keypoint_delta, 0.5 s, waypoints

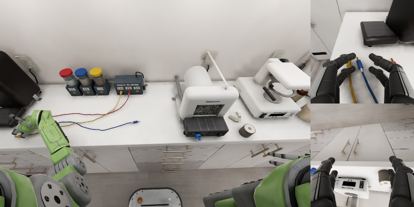R 612 600 161, 15 88 44, -99 13 8, 126, tips 18 -74 147, 18 74 147, -18 74 147, -18 -74 147. L -751 644 341, -84 53 8, 9 0 100, 30, tips 18 23 146, 18 -23 147, -18 -25 146, -18 25 146. Base. Camera 679, 0 78 63, 100 0 0

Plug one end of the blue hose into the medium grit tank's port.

R500500500501501500501500500r500500500 L500508500499501481502501517t500490500i500509500m500509501r500492500 B500500500
